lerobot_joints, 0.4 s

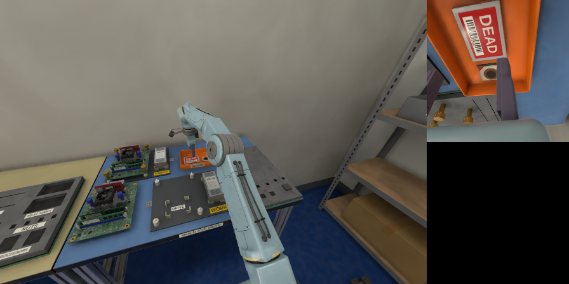R joints 0 53 20 44 -48 103 72, 724 86 62, 0 0 -100, 100 1 0, 66. Torso joints 386. Camera 26 161 527, 81 -23 -53, -28 -96 0
{"j1.pos": -0.3, "j2.pos": 52.8, "j3.pos": 20.3, "j4.pos": 44.2, "j5.pos": -48.0, "j6.pos": 102.5, "j7.pos": 71.8, "grip.pos": 92, "t1.pos": 386.4}

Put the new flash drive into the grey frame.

{"j1.pos": 9.3, "j2.pos": 38.6, "j3.pos": 27.9, "j4.pos": 70.4, "j5.pos": -43.9, "j6.pos": 89.2, "j7.pos": 59.2, "grip.pos": 92, "t1.pos": 386.4}
